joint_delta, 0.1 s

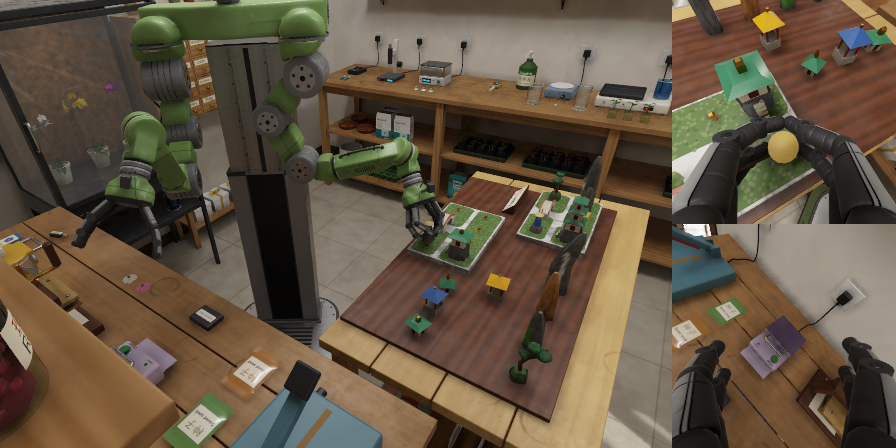R joints -11 -6 53 97 120 125 -152, 587 -163 300, 69 -13 -71, 20 -91 36, 126, tips 18 -74 147, 18 74 147, -18 74 147, -18 -74 147. L joints 84 -43 58 90 62 -97 65, 253 540 82, 56 30 -77, 47 -88 -1, 0, tips 18 6 143, 18 -6 143, -18 -23 147, -18 23 147. Torso joints 784. Base. Camera 1271 336 793, -83 -6 -55, -4 100 -5

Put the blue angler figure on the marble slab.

R500499500501500500500500i500500500m500500500r500500500 L499503493496497509492500t500499500i500501500m500516495r500484495 B500500500
